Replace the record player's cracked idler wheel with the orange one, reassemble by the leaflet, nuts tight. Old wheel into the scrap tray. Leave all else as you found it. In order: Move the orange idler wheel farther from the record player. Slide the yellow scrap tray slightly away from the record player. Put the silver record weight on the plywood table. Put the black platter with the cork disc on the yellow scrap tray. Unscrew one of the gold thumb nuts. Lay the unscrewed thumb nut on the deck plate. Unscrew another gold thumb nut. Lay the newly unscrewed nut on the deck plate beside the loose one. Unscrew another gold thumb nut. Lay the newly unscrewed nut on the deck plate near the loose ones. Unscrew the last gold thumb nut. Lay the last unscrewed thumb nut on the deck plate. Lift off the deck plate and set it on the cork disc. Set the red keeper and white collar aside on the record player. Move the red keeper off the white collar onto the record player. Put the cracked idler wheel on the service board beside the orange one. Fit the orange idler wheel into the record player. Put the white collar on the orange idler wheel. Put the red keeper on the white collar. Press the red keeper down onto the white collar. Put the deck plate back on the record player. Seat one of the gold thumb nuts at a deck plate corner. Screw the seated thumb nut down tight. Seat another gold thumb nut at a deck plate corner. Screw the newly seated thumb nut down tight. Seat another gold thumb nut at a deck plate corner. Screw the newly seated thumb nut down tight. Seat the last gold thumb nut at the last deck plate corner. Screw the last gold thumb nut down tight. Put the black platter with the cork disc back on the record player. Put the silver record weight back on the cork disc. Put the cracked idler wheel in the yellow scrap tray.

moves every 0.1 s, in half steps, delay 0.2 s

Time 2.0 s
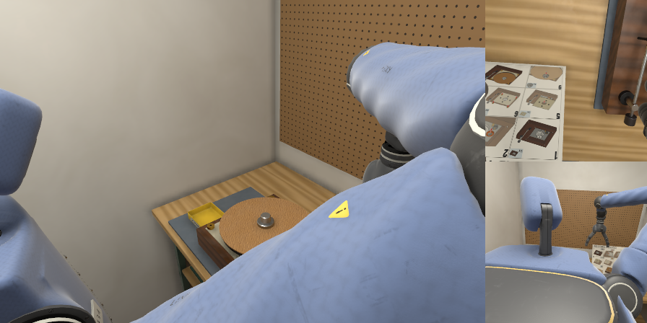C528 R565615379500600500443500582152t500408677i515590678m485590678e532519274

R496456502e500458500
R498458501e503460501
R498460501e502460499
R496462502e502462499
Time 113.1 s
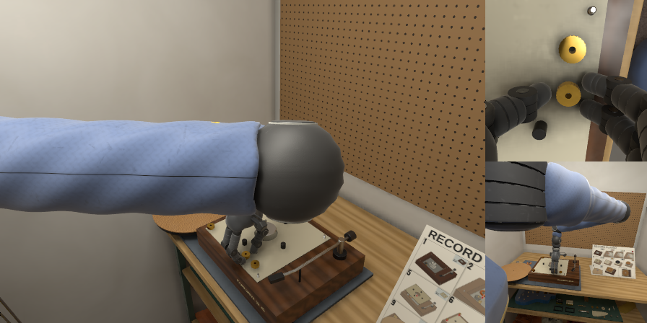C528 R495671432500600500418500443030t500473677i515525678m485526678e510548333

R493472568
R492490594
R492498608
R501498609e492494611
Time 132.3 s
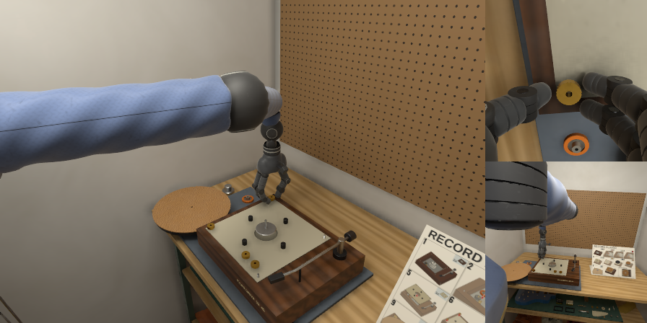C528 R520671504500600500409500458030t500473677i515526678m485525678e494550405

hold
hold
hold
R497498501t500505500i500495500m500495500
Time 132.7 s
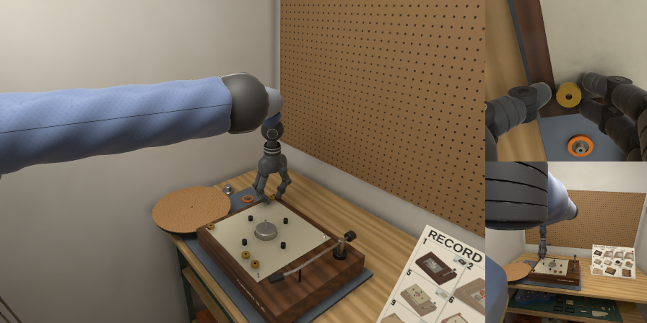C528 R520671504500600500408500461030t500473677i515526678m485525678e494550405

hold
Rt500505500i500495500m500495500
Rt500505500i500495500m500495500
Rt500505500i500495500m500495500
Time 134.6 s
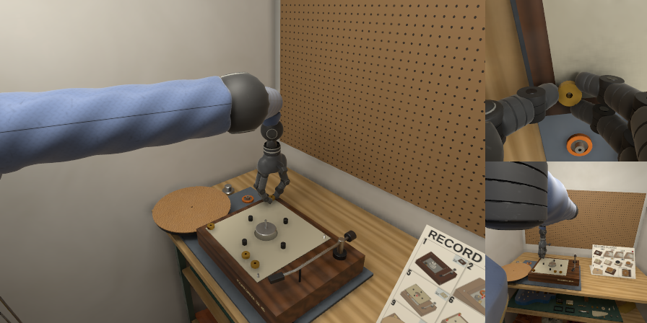C528 R520671504500600500410500457013t500482676i515518678m485516677e494550405

R497498501500478500500
R498494499500486500500
R498490499
R498482499
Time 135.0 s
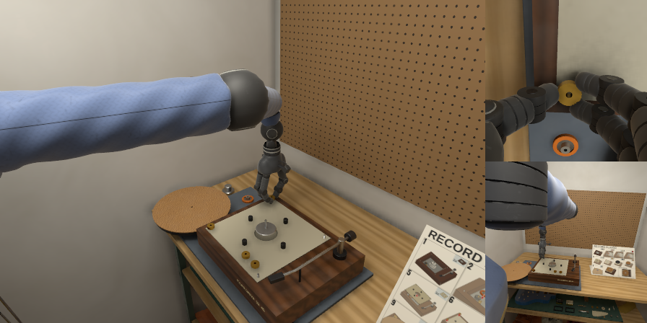C528 R520671504500600500418500443012t500482676i515518678m485515677e494549405

R498474499e501482503
R497470498500502500500
R493478496
R493480496
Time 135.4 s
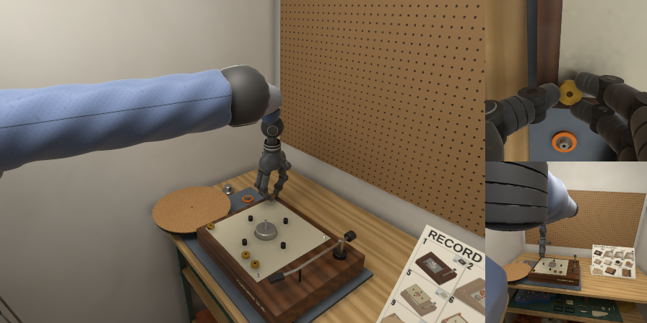C528 R520667504500600500419500442011t500483676i515518678m485515678e495546405

R484484482
R463492458
R447500435
R437500421
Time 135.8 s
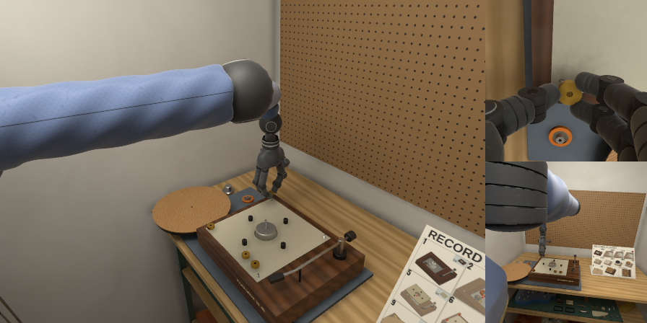C528 R517664501500600500418500443011t500483676i515518678m485515678e496543402

R432500415e530496416
R429500413e527492421
R429500413
R429500413
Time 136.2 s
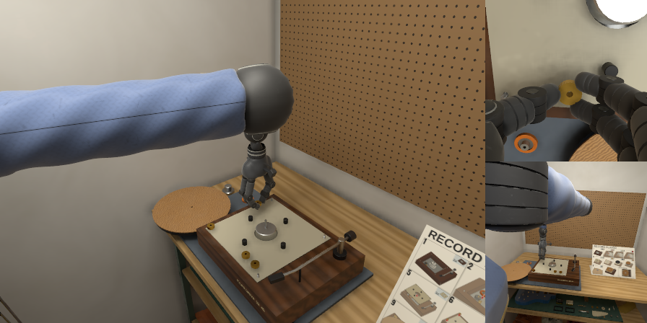C528 R504664485501600501418501442011t500483676i515518678m485515678e503542385

R429500413
R429502413
R436502420e511502445
R446506434e507502454
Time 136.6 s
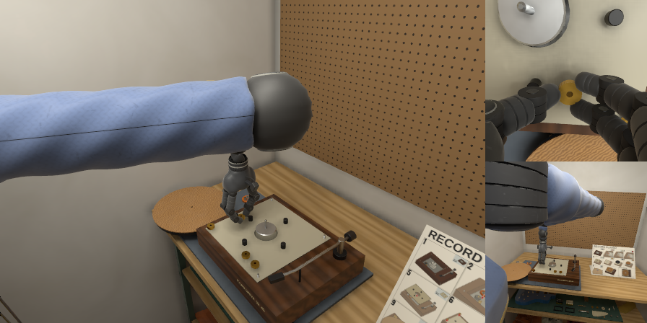C528 R490664466501600501418501442011t500483676i515518678m485515678e508542368

R461512454e504508473
R480522477e501512491
R490528493
R495530497
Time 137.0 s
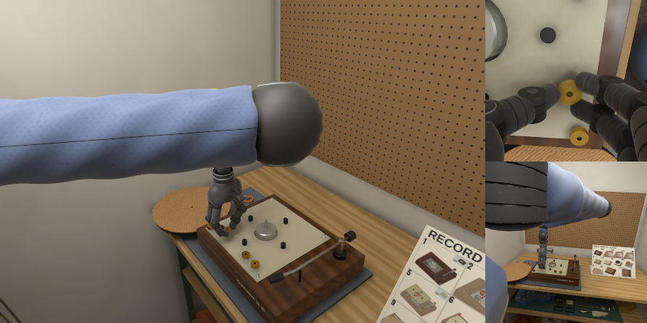C528 R480666454500600501418501442011t500483676i515518678m485515678e509543358

R497520498
R497510501
hold
hold
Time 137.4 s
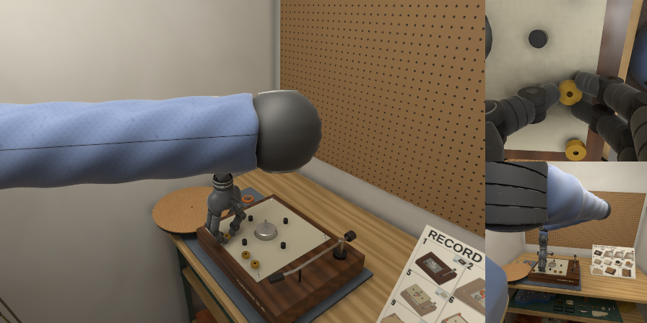C528 R480671453500600500418500442011t500483676i515518678m485515678e509546358

hold
Rt500506498i500494498m500496499
Rt500499500i500499500m500499500
Rt500498500i500502500m500502500
Rt500497500i500503500m500503500
Rt500497500i500504500m500504500
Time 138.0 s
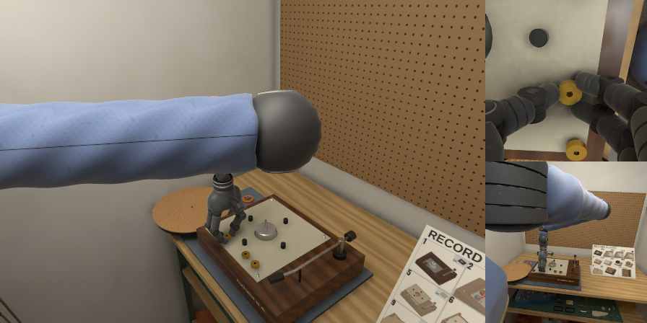C528 R480671453500600500418500442013t500482676i515518678m485516678e509546358

Rt500494500i500507500m500508500
Rt500494500i500505500
Ri500503500
hold
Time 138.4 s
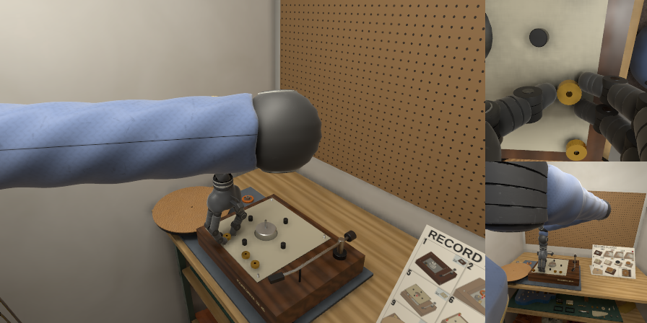C528 R480671453500600500418500442021t500478676i515523678m485520678e509546358

hold
R496488499
R493464503
R477458516
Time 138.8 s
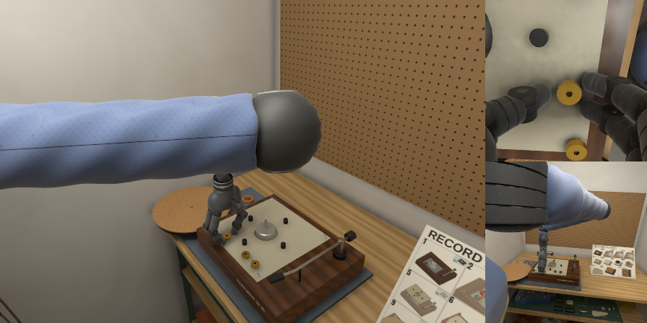C528 R480671453500600500418500442030t500473676i515526678m485525678e509546358

R452472535
R440494542e491498564
R448510537
R467522524
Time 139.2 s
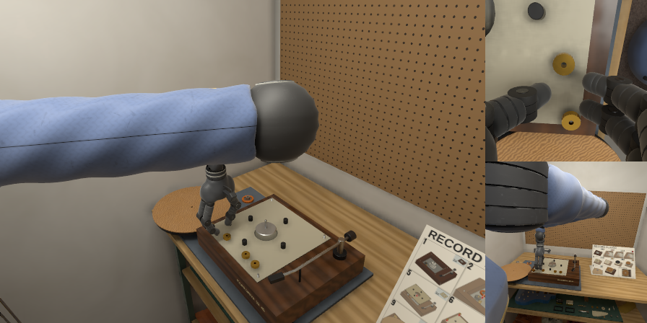C528 R473664458500600500418500442030t500473676i515526678m485525678e509543362

R484530509
R490526490500502500500
R482512476
R462502496
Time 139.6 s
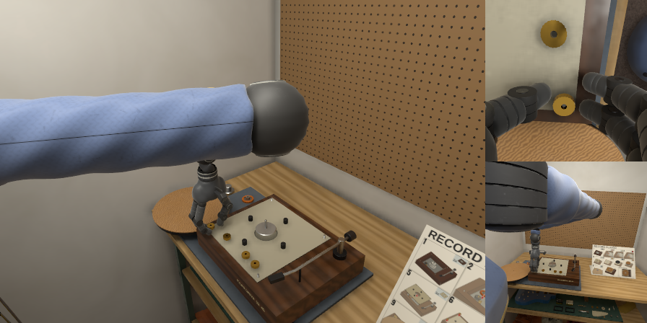C528 R468669462500600500418500443030t500473676i515526678m485525678e507546370

R435500546
R452500578e478504586
R494508576e482498565
R550506522t500503500
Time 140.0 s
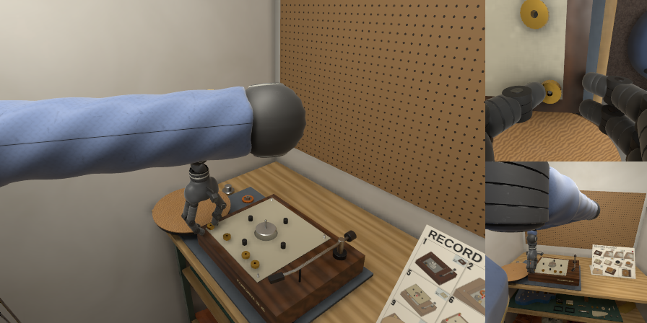C528 R460669466500600501417501444034t500469677i515526678m485525678e506547374

R575500447t500501500
R548496412
R492498429i500496499
R444500486
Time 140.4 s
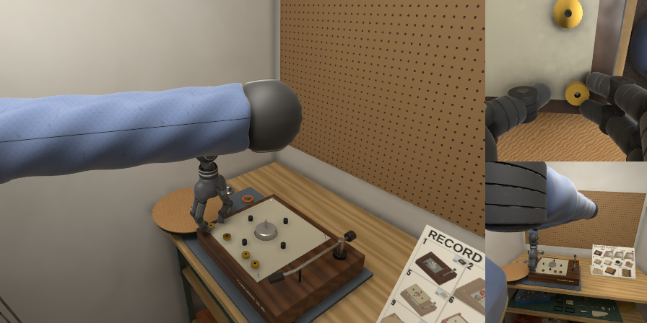C528 R470670465500600500418499443033t500474677i515528679m485530679e506547375

R420500550e481504577
R446500579
R495508572
R553504519
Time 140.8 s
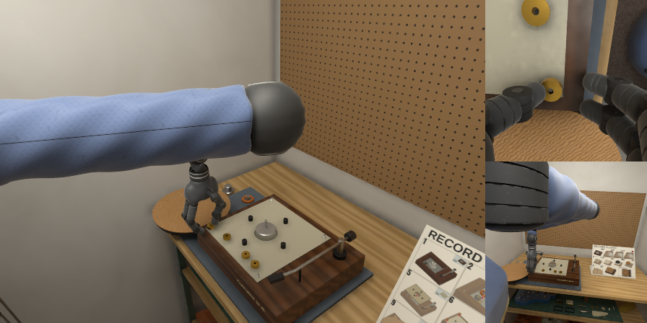C528 R460669467500600501418501443034t500470677i515526678m485526678e506547374

R576498448
R546498432e520492424
R490500479i500496499e504498483
R463502519m500495499e494500527
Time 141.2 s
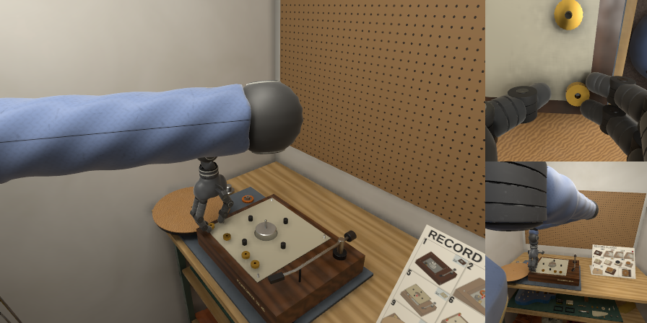C528 R470670466499600500418499443034t500473677i515528678m485531679e506547375

R470502519
Rm500499500
hold
hold
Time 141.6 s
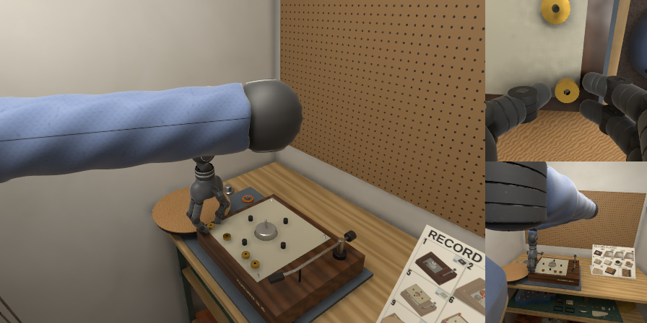C528 R465670467500600500418500443030t500473677i515526678m485525678e506546375

R500498468
R494498448
R467498492
R441500559
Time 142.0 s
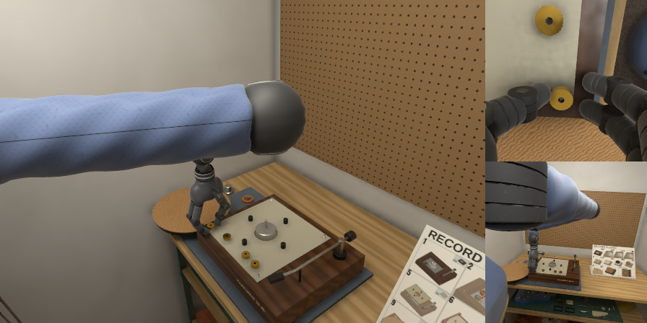C528 R466670462500600500418500443030t500473677i515526678m485525678e506546373

R473502583t500502500e478504582
R527510557e490500537
R568500486e512494457
R567498422e524494408
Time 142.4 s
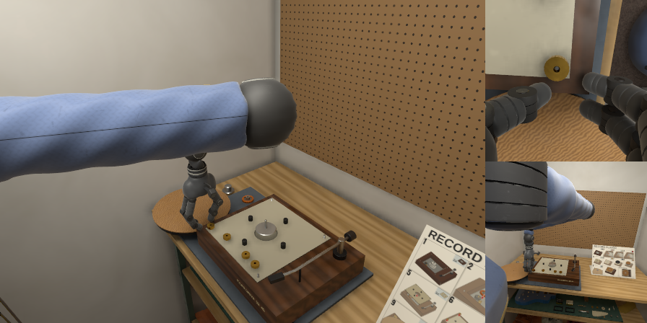C528 R461670472500600499418500443030t500473677i515526678m485525678e504547381

R523500416e520496417
R468504451e507504468
R429502519e491506542
R424498572e477504594
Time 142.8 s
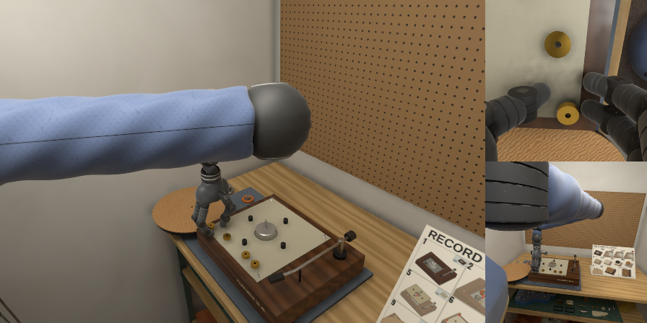C528 R469670460499600500418500443030t500473677i515526678m485526678e507546368

R470500579
R528506551t500504499
R569498484
R566500424
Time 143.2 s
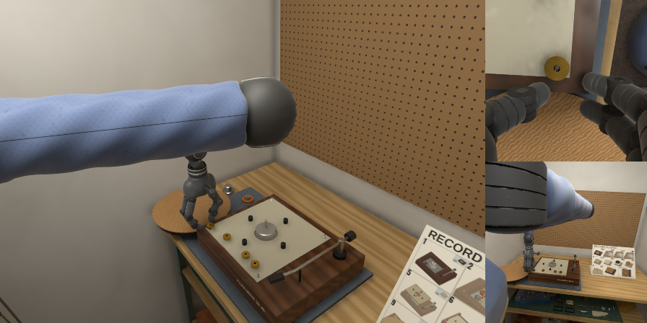C528 R461670472500600500418500443031t500473677i515526678m485526678e504547381

R522502418t500499500e519496419
R469504450t500499500e507496468
R427502518
R424502569
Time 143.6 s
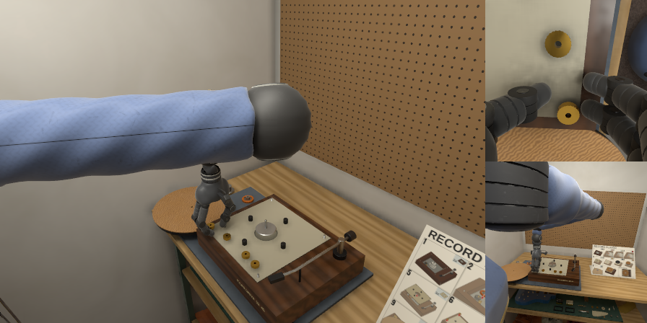C528 R469669460499600500418500443030t500473676i515526678m485526678e507546368

R471496582
R526504551t500507499
R567498483t500502500e512492457
R569498423e524490408
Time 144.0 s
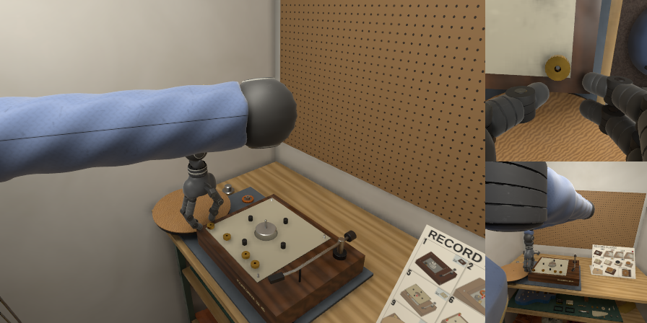C528 R461670472500600500418500443031t500472677i515526678m485526678e504547381

R524500418e520492417
R467504449
R426502520
R424498572
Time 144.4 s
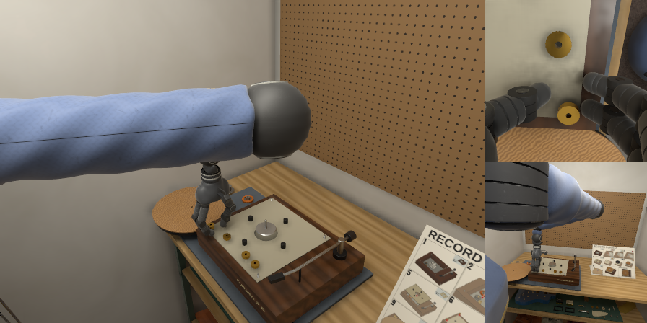C528 R469669460499600500418500443031t500473677i515526678m485526678e507545368

R470500579
R529508549
R569500484e512492457
R568498425e523486412
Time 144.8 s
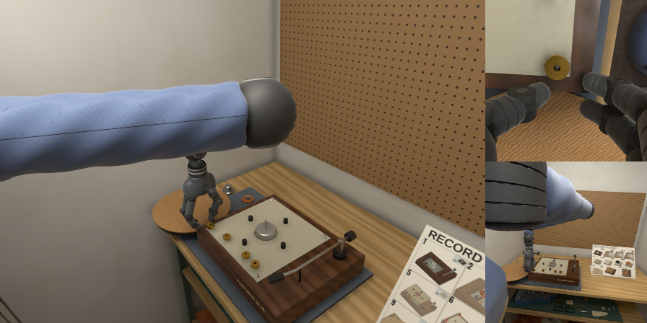C528 R461669472500600500418500443031t500472677i515526678m485526678e504547381

R522500418
R467504449
R427500518
R426498570
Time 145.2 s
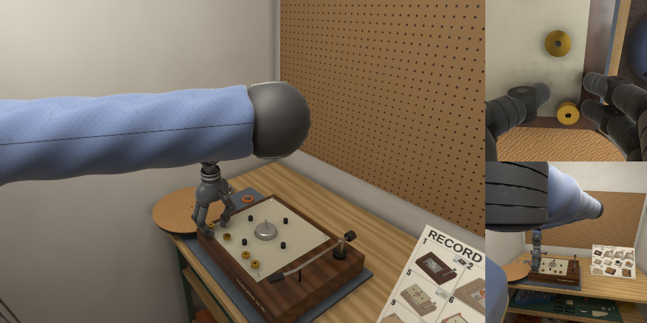C528 R469669460499600500418500443031t500473677i515526678m485526678e507545369

R470502579e478502582
R528508551t500503500e490498537
R569500484t500501500e512494457
R567500422e524496408
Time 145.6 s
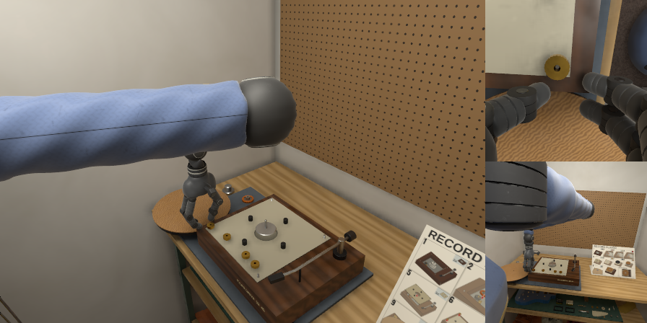C528 R461669472500600499418500443030t500473677i515526678m485525678e504547381

R523500416e520496417
R467504449
R428502517
R426498570
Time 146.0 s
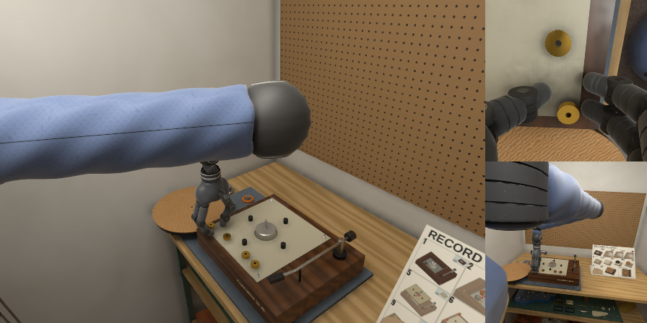C528 R469669460499600500418500443030t500473677i515526678m485526678e507545369

R470500579
R528508551t500504499e490500537
R569500484t500501500e511486462
R568498425
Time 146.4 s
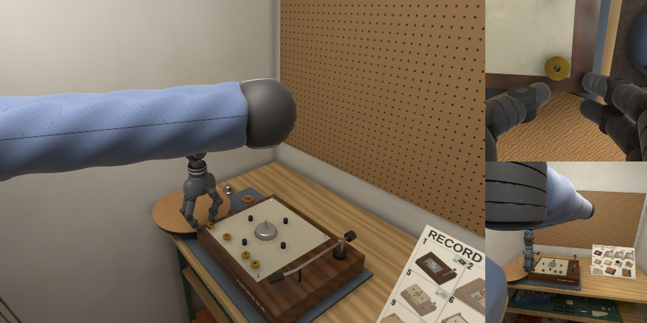C528 R461669472500600499418500443030t500473677i515526678m485526678e504547381

R523500416
R469502450
R427502518
R424500569
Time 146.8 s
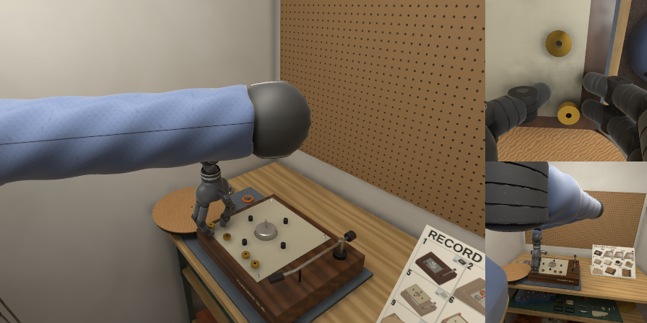C528 R469669460499600500418500443031t500473677i515526678m485527678e507545369

R470502579e480500576
R528506551t500505499
R569498484t500501499
R567502427
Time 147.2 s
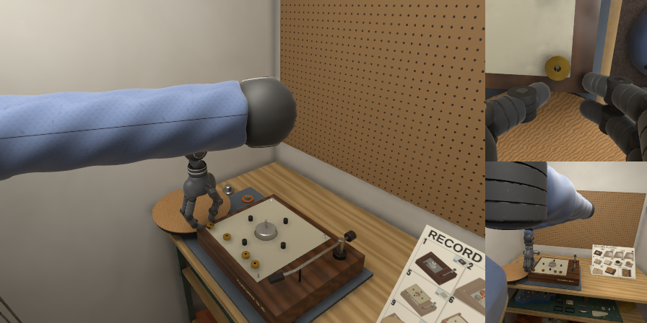C528 R461669472500600500418500443031t500473677i515526678m485526678e504547381

R522504450503510499500
R474508499501522498500
R463510523498526499500m500495499e493506532
R482508512498524499500
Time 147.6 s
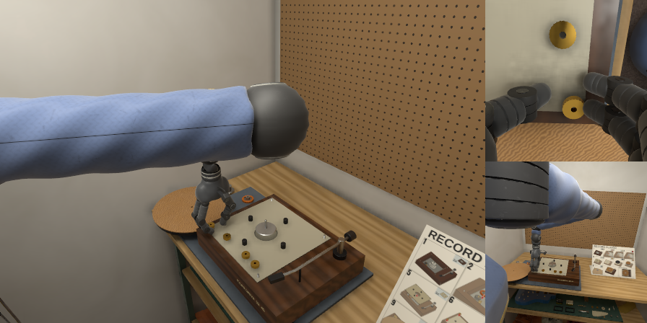C528 R469670465499600501415500447031t500473676i515526678m485528679e507546371

R498502499500516500500m500499500
hold
Rm500501500
hold
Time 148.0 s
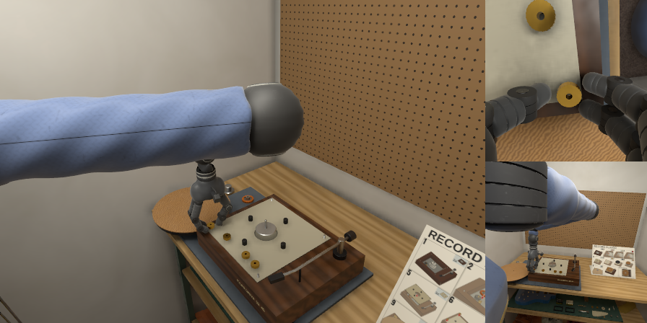C528 R466671467499600500408500460030t500473676i515526678m485525678e506548374

hold
hold
Rt500504500i500496500m500495500
hold
Rt500504500i500496500
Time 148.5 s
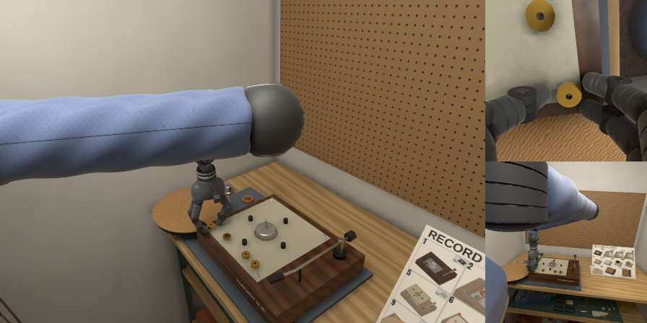C528 R466671467499600500408499460030t500473676i515526678m485526678e506548374

Rt500504500i500496500m500495500
Rt500504500i500496500m500495500
Rt500504500i500496500m500495500
Rt500501500i500496500m500501500
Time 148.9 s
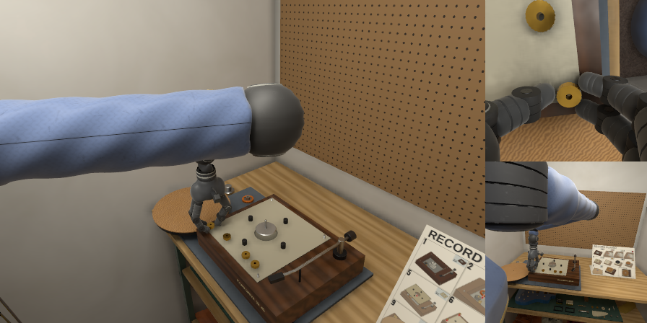C528 R466671467499600500408499460020t500478676i515521678m485520678e506548374

Rt500499500i500496500
Ri500499500m500501499
Rt500505499i500497499m500494499
Rt500510497i500494498m500491498
Rt500507498i500496498m500493498
